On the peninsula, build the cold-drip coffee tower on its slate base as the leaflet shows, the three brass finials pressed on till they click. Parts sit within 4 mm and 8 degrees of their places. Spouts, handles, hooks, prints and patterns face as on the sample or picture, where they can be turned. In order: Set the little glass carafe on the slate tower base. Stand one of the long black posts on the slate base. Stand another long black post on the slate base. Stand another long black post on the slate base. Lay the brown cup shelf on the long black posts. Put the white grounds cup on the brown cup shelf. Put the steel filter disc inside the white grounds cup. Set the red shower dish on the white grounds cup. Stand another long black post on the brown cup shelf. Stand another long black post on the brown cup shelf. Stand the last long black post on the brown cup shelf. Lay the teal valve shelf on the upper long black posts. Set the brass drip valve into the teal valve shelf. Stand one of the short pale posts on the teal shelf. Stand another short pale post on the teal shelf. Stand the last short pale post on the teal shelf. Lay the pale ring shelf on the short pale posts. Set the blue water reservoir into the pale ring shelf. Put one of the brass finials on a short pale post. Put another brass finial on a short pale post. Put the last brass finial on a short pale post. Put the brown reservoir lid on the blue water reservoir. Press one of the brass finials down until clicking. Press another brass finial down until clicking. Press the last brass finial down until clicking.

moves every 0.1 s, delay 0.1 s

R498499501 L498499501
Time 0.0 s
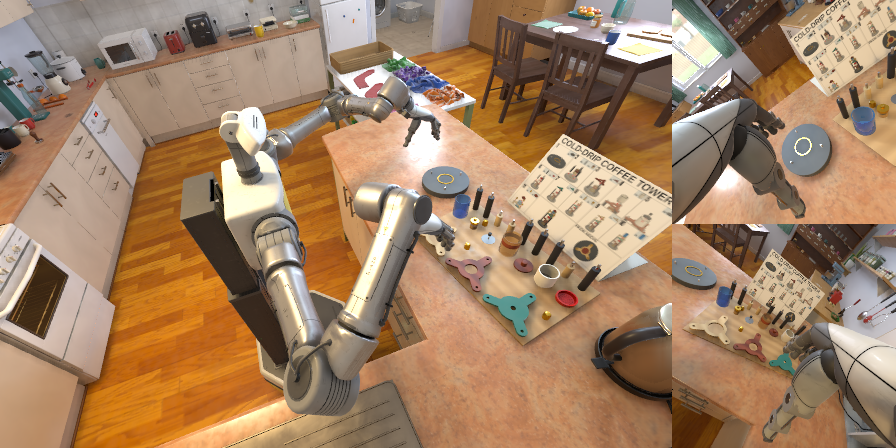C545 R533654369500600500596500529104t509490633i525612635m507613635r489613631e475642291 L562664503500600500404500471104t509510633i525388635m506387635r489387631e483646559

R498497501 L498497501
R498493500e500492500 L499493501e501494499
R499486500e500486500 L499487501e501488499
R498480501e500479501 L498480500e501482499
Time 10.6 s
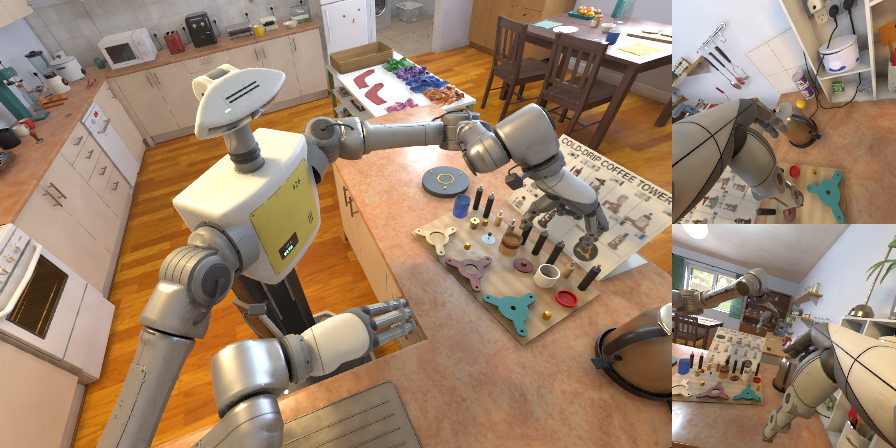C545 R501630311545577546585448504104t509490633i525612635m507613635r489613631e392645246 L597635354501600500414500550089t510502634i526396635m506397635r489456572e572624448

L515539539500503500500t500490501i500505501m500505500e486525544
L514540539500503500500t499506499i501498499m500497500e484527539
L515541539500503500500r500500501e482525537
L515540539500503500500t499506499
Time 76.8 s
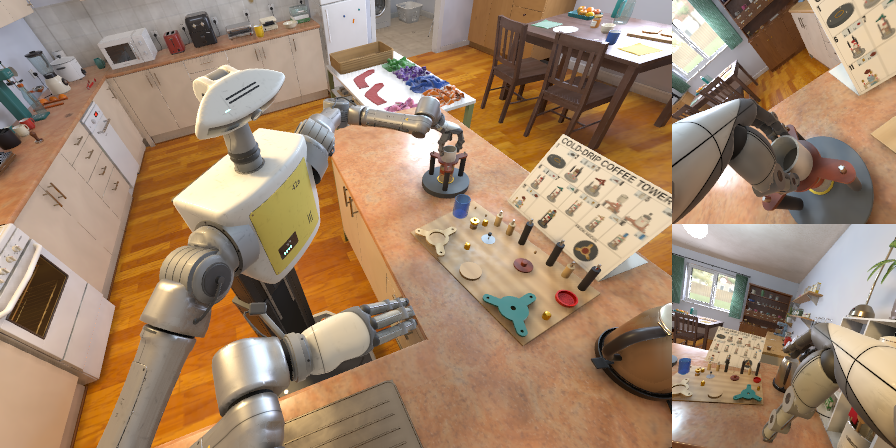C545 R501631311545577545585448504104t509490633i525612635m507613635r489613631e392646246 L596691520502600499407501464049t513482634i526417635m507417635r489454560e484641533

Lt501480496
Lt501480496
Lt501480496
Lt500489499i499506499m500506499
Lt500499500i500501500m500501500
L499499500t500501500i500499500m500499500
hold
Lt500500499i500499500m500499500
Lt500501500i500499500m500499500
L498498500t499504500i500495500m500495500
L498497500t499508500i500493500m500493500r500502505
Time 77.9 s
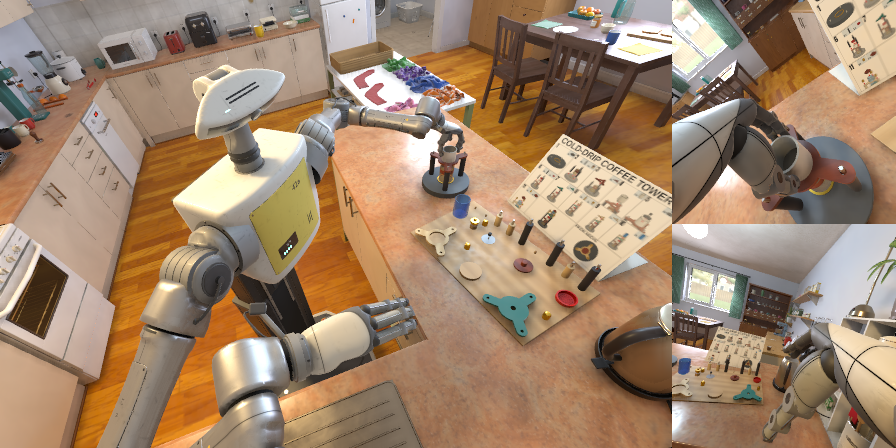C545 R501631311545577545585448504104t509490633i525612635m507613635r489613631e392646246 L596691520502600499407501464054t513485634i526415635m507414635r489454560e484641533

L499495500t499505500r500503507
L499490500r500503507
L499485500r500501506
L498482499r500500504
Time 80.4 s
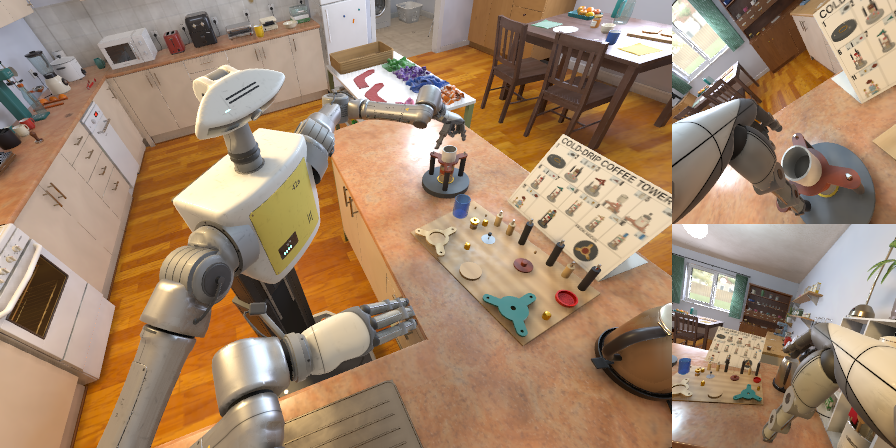C545 R501631311545577545585448504104t509490633i525612635m507613635r489613631e392646246 L596681521502600499407501464072t509509633i517388635m506452586r489457571e485637534

Lm500501497
Lt501497500i500501500
L499497495t501493501i500504501m500500499
L501495488t502490501i500507501
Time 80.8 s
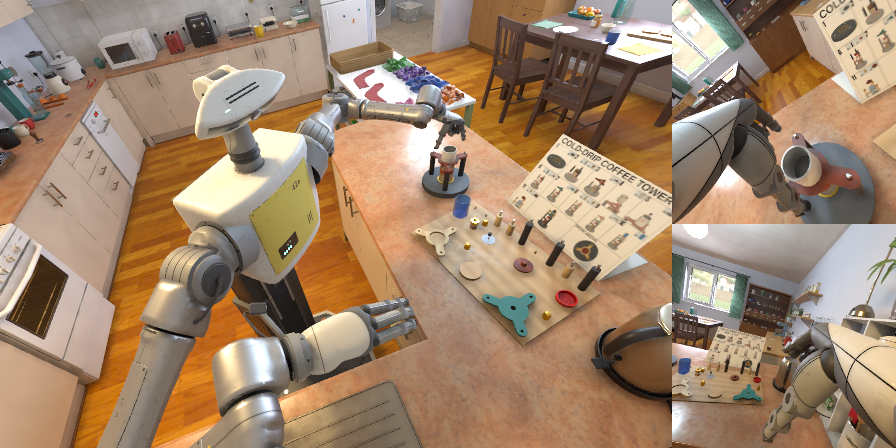C545 R501631311545577545585448504104t509490633i525612635m507613635r489613631e392646246 L596681521502600499407501464070t509508633i516389635m507453581r489457571e485637534

L503495478500501500500t502490501i500510501e512495499
L505499469500502500500t502489500i500511500e516495498
L507504460501502500500t502490500i500510500e519497497
L508509453500503500500t502490500i500510500
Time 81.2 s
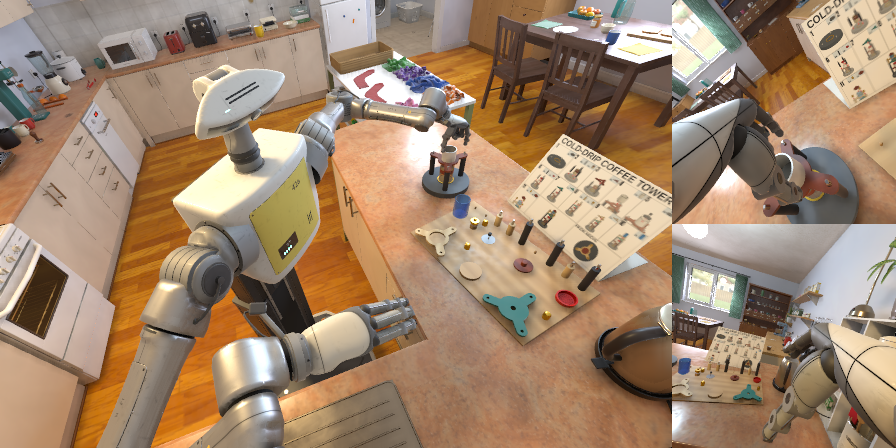C545 R501631311545577545585448504104t509490633i525612635m507613635r489613631e392646246 L598681508501600500406501466049t511493634i516403636m507453580r489457571e491635534

L509513450500503500500t502490500i500510500
L509515449500503500500t502490500i500511500
L509516449499503500500t502491500i500511500
L509517449499503500500t500498500i500503500
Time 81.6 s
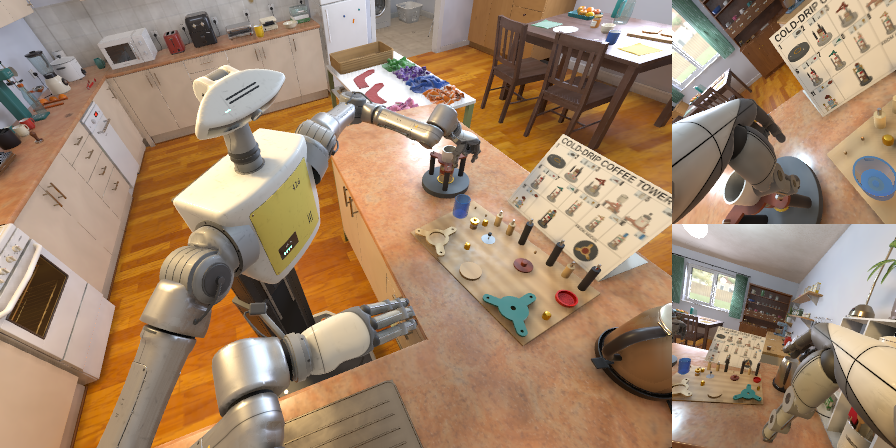C545 R501631311545577545585448504104t509490633i525612635m507613635r489613631e392646246 L602687489501600501405501469033t513483634i516415636m507453580r489457571e500636531

L509517450499503500500t500504500i500501500
L509517449499503500500t500502500i500502500
L509518449500503500500t501497500
L509518450500503500500
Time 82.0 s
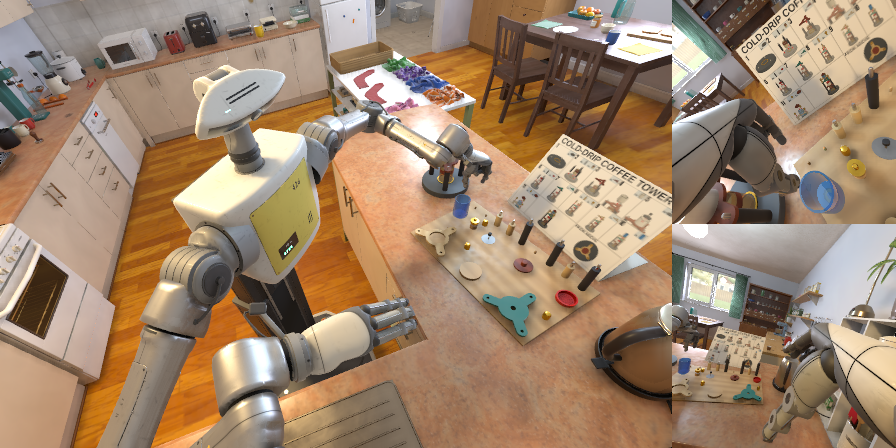C545 R501631311545577545585448504104t509490633i525612635m507613635r489613631e392646246 L606695467501600500404501473031t513483634i517419636m507453580r489457571e514643523

L509518450499503500500i500505499
L508519451499503500500t501490499i501512498m500500497r500499498
L508520453499503500500t500499500i499500500m500500499r500499500
L507521458500503500500m500500501r500500501
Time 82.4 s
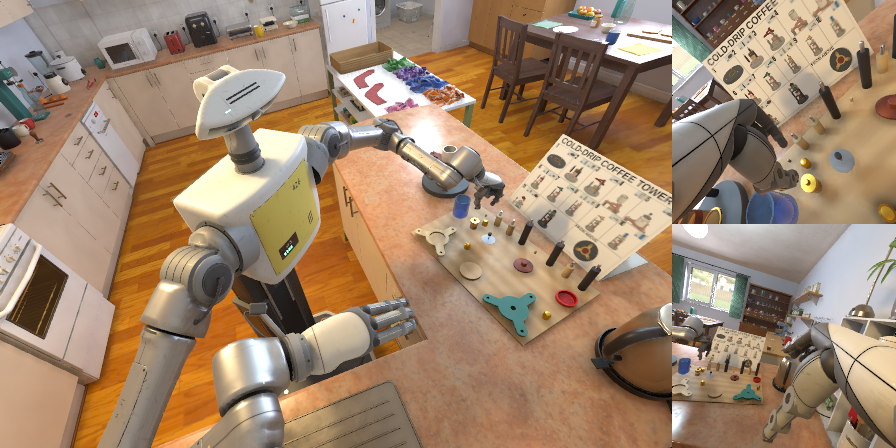C545 R501631311545577545585448504104t509490633i525612635m507613635r489613631e392646246 L611703446500600500403500477019t514475634i517427635m507453579r489456570e526656510

L505522468i499493501m500500502
L503523480e506516482
L501521491
L499517498
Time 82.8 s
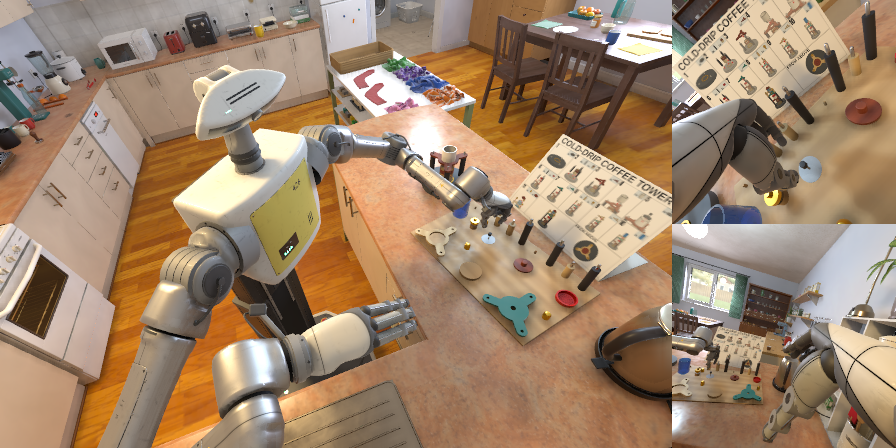C545 R501631311545577546585448504104t509490633i525612635m507613635r489613631e392646246 L613713434500600501402500479025t514478634i516421636m507453580r489457572e532666499

L498509501
hold
hold
hold
L499505501t501496500i500504500
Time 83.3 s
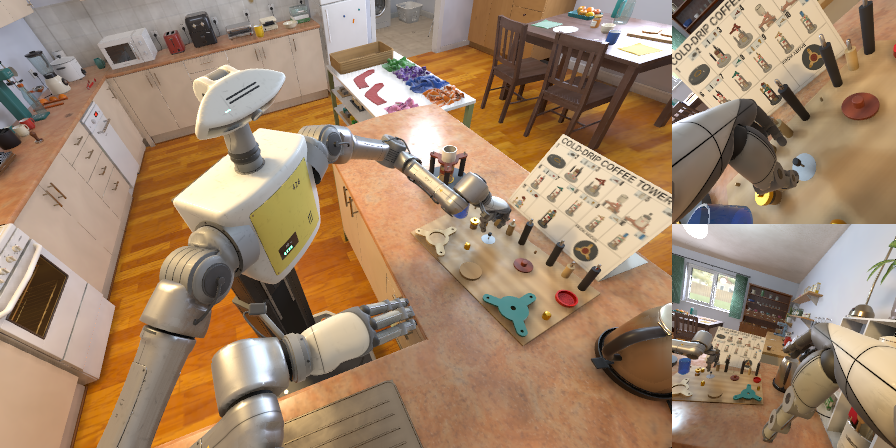C545 R501631311545577546585448504104t509490633i525612635m507613635r489613631e392646246 L613717434500600500402500479025t514478634i516420636m507453580r489457572e531668498

L499511501t501494500i500506500
L498514500i500506500
L499512500t501496500i500506500
L499509500t501496500i500506500
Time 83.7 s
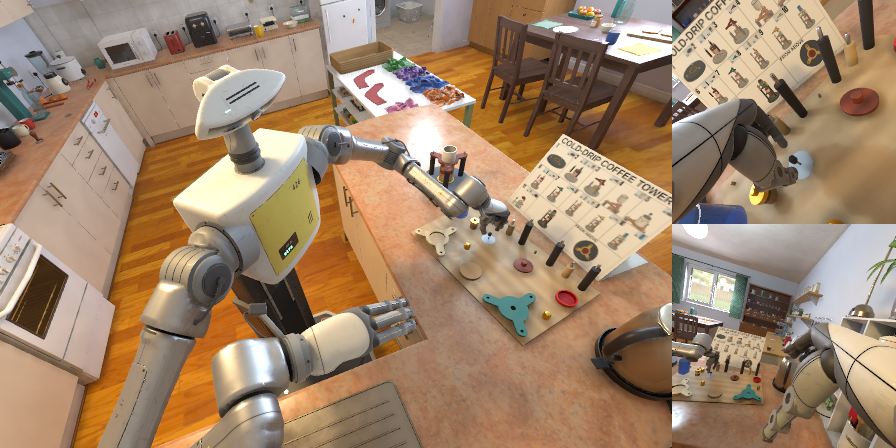C545 R501631311545577546585448504104t509490633i525612635m507613635r489613631e392646246 L613721434500600500402500479017t515473634i516426636m507453580r489457572e530671497

L499506500i500506500
Lt500496500i500506500
Lt501496500i501506500
Lt501496500i501506500
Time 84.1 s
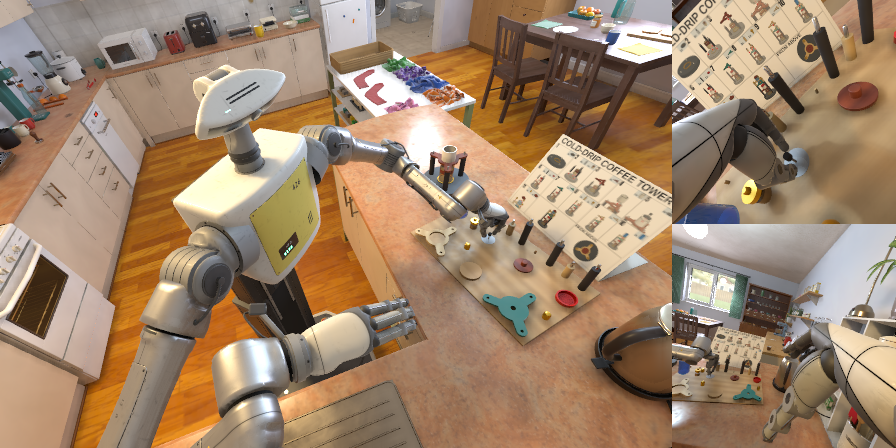C545 R501631311545577546585448504104t509490633i525612635m507613635r489613631e392646246 L613724434500600501402500479011t515469634i517432636m507453580r489457572e530671496

Lt501496500i501506500
Lt501496500
Lt501496500
Lt500499500i500503499
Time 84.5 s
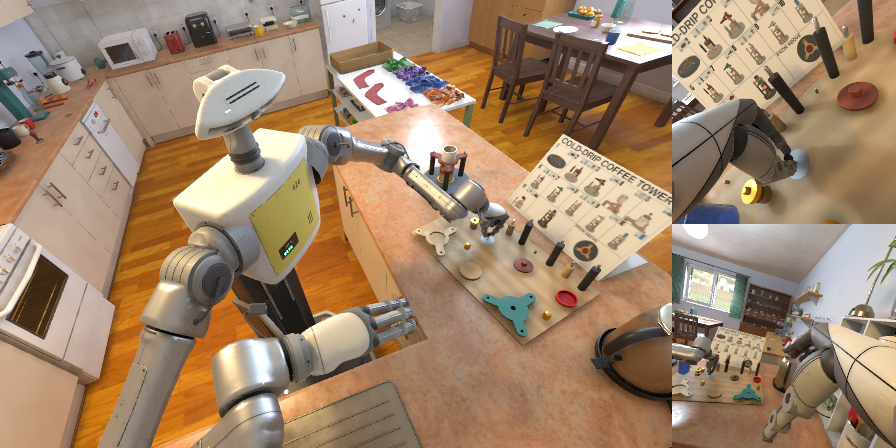C545 R501631311545577546585448504104t509490633i525612635m507613635r489613631e392646246 L613724433500600500402500479003t516465634i518439636m507453580r489457572e530671496

Lt500495498i501508497m500500498r500500498
Lt500494498i501509497m500500496r500500497
Lt500492498r500500497
Lt501492498m500500497r500500497
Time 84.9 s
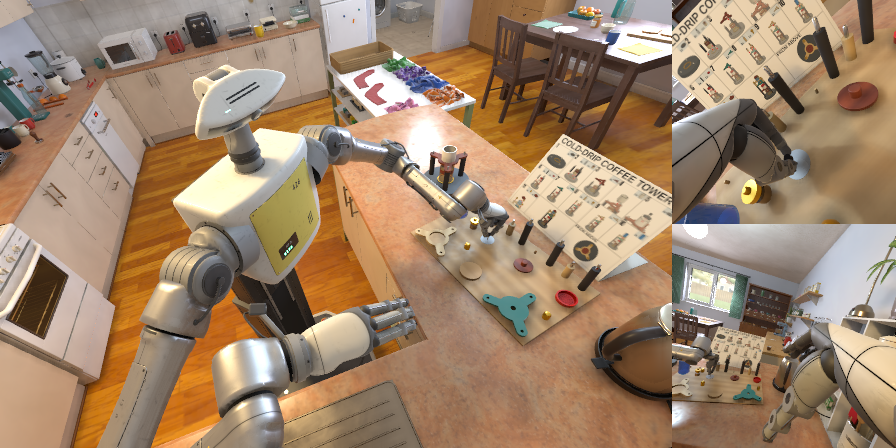C545 R501631311545577546585448504104t509490633i525612635m507613635r489613631e392646246 L613724434500600500402500479002t516464634i517441635m507453578r489457570e530671496

L499494501t500492498m500500497r500500497
L499487502t500492498m500500497r500500497
L498477506
L497469511t500493498i501508498m500500497r500499497e503482513
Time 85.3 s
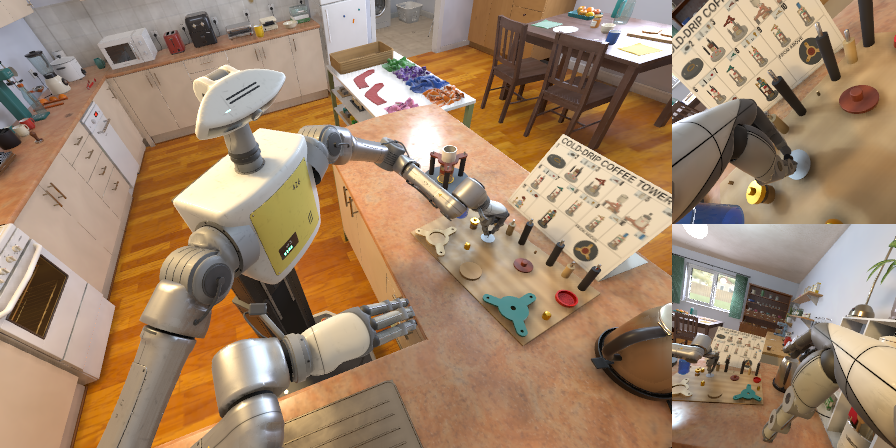C545 R501631311545577546585448504104t509490633i525612635m507613635r489613631e392646246 L613720434500600500402500479001t516464634i517440636m507453574r489457566e530671497

L496463519500499500500e501475519
L494460526500498501500t500493498m500500497r500499498e498472523
L493460533500497501500t500492498m500499498r500499498e493470526
L492463538500496500500
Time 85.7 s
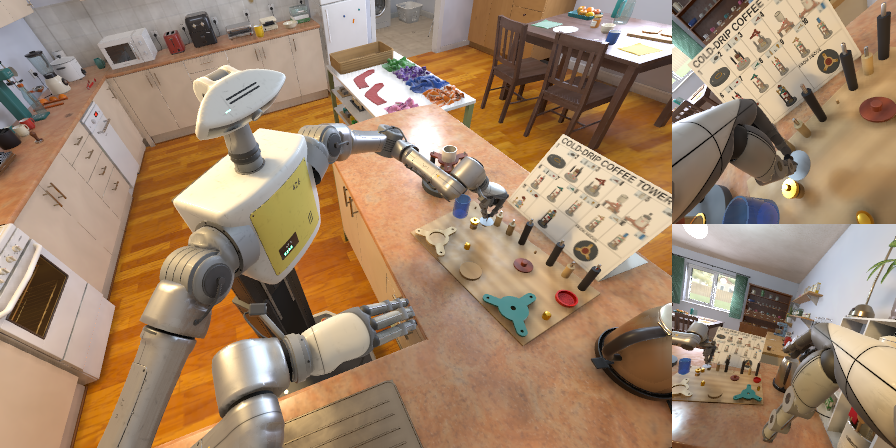C545 R501631311545577546585448504104t509490633i525612635m507613635r489613631e392646246 L611705443500600500403500477001t516464634i517441636m507453571r489455563e530661505

L492466541500496500500
L491469543500496501500t500493498
L490474546500495501500
L490478548500495501500t500492498r500499500
